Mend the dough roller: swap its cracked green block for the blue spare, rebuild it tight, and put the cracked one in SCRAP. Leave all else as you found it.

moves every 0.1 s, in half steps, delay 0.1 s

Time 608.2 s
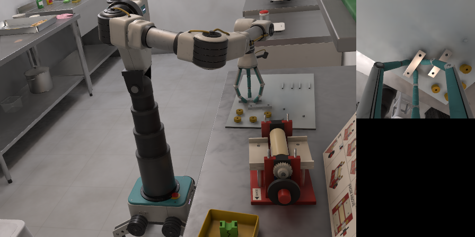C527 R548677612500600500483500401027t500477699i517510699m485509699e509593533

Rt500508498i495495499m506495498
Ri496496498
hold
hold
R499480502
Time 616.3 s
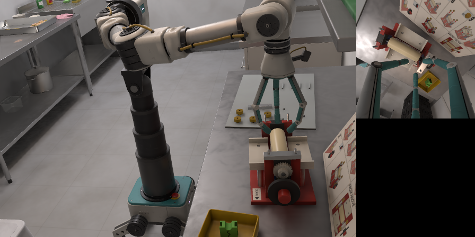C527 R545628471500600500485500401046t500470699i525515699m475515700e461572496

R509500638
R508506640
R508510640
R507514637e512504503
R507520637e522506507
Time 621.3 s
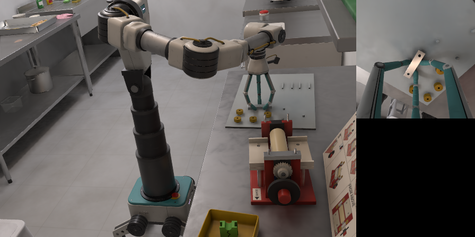C527 R555677594500600500484500401029t500476700i516510700m482511700e501596524

Rt500506499i495496498m507495498
Rt500508498i492495497m510494497
Rm508495497
Rt500509498i494494498
Ri497494498m501495499
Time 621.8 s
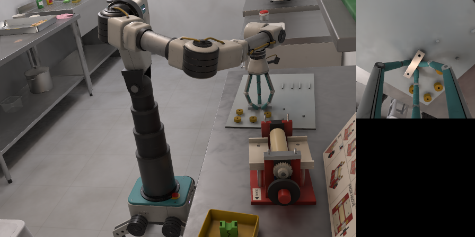C527 R555677594500600500484500401021t500478699i511509698m489509698e501596524

hold
Ri498493498m501494499
Ri496495498m505495498
hold
R499488502
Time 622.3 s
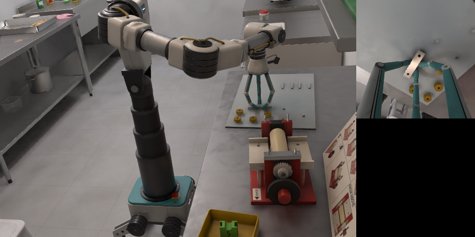C527 R555677594500600500484500401020t500478700i510509698m489509698e501596524

R498472499
R498450484
R498432460
R497422433
R497418411500498500500
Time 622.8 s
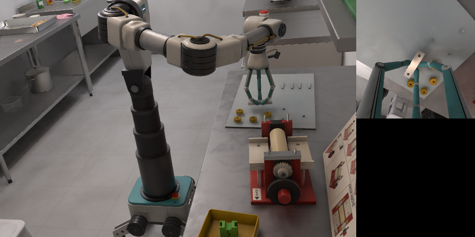C527 R555669590500600500484500401020t500478700i510509698m490509698e500593522

R494422397
R494424390e440458446
R494430386e438462449
R496432384e437462451
R494436383
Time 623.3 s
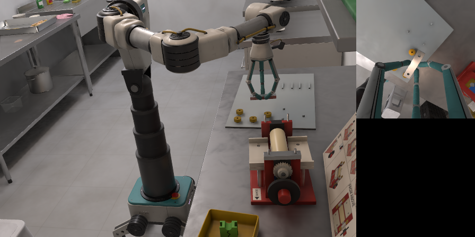C527 R554654568500600500484500401020t500478700i510509698m490509698e488584511

R495438381
R495440381
R494444379m503494499
R494446379
R494450376
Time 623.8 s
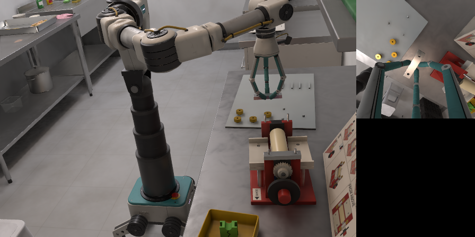C527 R553642542500600500484501401020t500478700i510509698m490509698e475579502

R494452376
R495456374
R494466379
R494478383
R494494405e481490492
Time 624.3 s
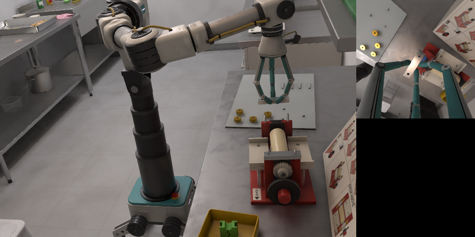C527 R552633515500600501484501401020t500478700i510509698m490509698e467576498

R497508433e486500496
R497514465e492504497
R499512487e498506499
hold
R499498502
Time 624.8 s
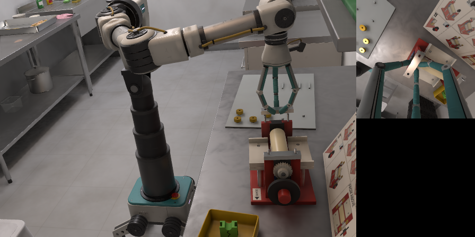C527 R552636504500600500484500401020t500478700i510509698m490509698e464576497

hold
hold
R497502505
R496506507
R496512507
R497512505
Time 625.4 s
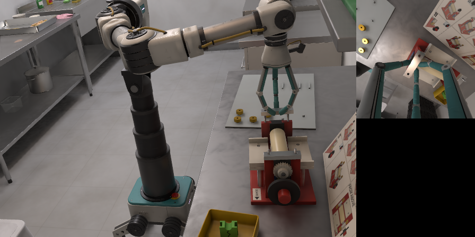C527 R552636504500600500484500401020t500478700i510509698m490509698e464576497

Ri497494499m503494498
hold
hold
Ri496495498m503495498
hold
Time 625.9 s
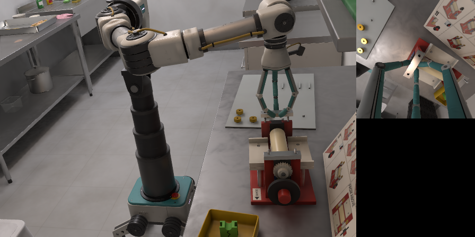C527 R552638504500600500484500401020t500478700i510509698m490509698e463576497

hold
R498506503
R498516503
R498520503
R498520503
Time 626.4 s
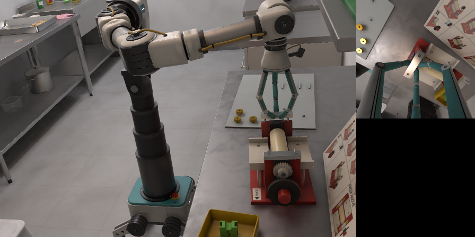C527 R552640504500600500484500401019t500478700i510509698m490509698e463577497

R498516503
R498514503
hold
hold
hold
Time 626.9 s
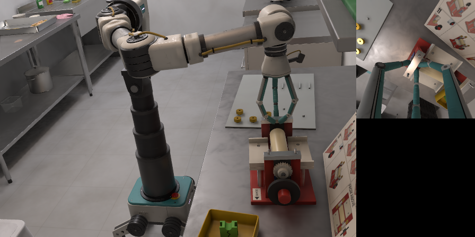C527 R552643504500600500484500401019t500478700i509509698m490509698e463578497

R498498503500498500500t500506498i498496499m502496499
Rt500502500i499499500m501499500
Rt500499500i501500500m499500500
R499498502t500499500i501501500m499501500
Rt500498500i502501500m498501500
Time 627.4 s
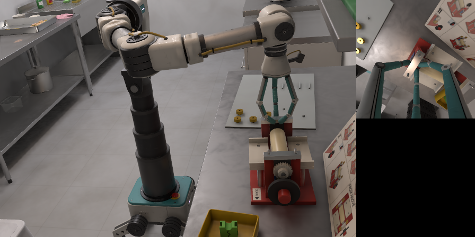C527 R552643504500600500485500401022t500477700i510510698m490510698e463578497

R499494502t500498500i503501500m497501500
R498480503t500495500i507503500m493503500
R498462503t500498500i507502501m494502501
R499444509500496500500t500501500i506501501m494501501
R501436517500488500500t500504500
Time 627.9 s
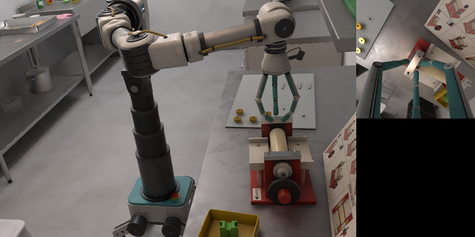C527 R552639504500600500486500401034t500473700i518512699m482512699e463577497

R502446540500476500500i502500500
R504464563500464500500m499500500
R506488585500458500500i501500500
R507506601499456502500
R506522610499456502500
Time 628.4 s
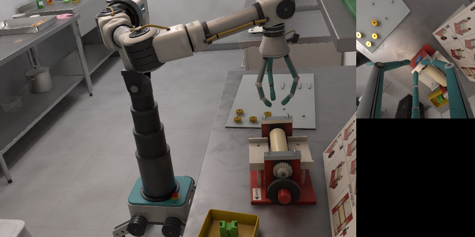C527 R553633515500600500506500400034t500476700i520512699m480512699e466575498

R509532616500454500500
R508542618500454500500e535514516
R508548621500454500500e542514521
R508554621500456500500
R510558622501456498500
